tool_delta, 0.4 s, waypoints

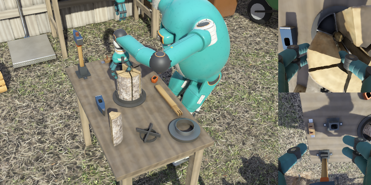R -119 803 1700, 0 100 -1, 40 -1 -91, 63, tips 0 -40 146, 12 39 146, -12 39 146. L -103 987 1363, -2 100 1, 95 2 32, 47, tips 0 32 145, 12 -33 147, -12 -32 146. Base. Camera 1879, 0 63 77, 100 1 0

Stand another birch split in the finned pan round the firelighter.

R499500500501500500501t500499500i500500500m500500500 L500500501500500500516t500508500i500493500m500492500 B500500500
